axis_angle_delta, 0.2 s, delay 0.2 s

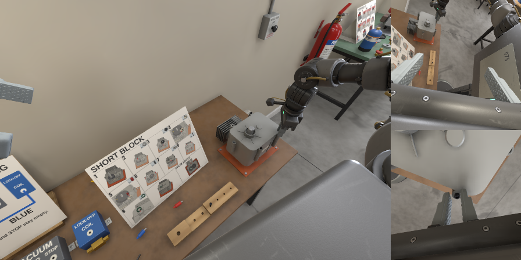R 409 -598 173, 0 1 -100, 74 -67 0, 18. L 332 68 664, -13 -81 -56, -96 -3 26, 110. Base. Camera 118 -36 805, 57 -30 -77, -47 -88 0

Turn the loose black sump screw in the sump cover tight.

right position: 0.0 -0.1 0.0; rotation: 0.00 0.00 1.00 18.0; gripper: 0.0
left position: 0.0 0.0 0.0
base: 0.0 0.0 0.0
